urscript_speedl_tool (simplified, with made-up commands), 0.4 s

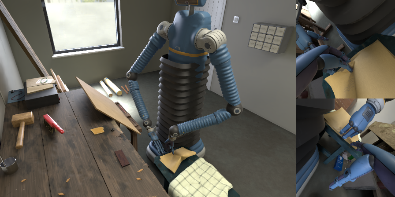R 85 1227 1306, 11 98 -18, 46 -21 -86, 116, tips 16 -20 141, 26 152 119, 4 172 118, -17 156 119. L 222 1192 1209, 23 90 -37, 57 -43 -70, 0, tips 14 -35 143, 24 -45 142, 6 -47 143, -9 -35 59. Camera 1569, 0 48 88, 100 -1 0

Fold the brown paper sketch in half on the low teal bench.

right: speedl(in_tool([0.002, 0.076, -0.078, -0.01, 0.03, -0.02]), a=5)
right: rq_move(0)
right: set_thumb([0.000, 0.000, 0.000])
right: set_index([0.000, 0.000, 0.000])
right: set_middle([0.000, 0.000, 0.000])
right: set_ring([0.000, 0.000, 0.000])
left: speedl(in_tool([0.000, 0.000, 0.000, 0.00, 0.00, 0.00]), a=5)
left: rq_move(255)
left: set_thumb([0.000, 0.000, 0.000])
left: set_index([0.000, 0.000, 0.000])
left: set_middle([0.000, 0.000, 0.000])
left: set_ring([0.000, 0.000, 0.000])
